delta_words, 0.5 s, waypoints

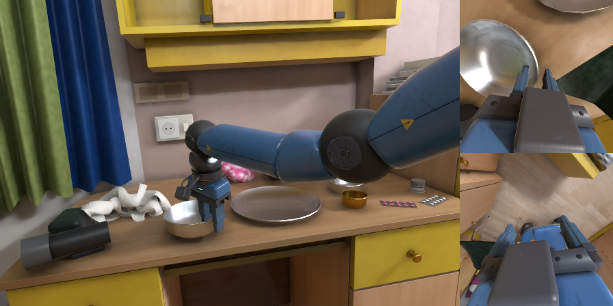R 834 315 433, 0 100 0, 81 0 -58, 94. L -63 306 616, 0 98 18, 74 12 -66, 31. Camera 1073, -1 21 98, 100 7 0

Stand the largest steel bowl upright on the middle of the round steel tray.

R right 0 L right 0 close 31
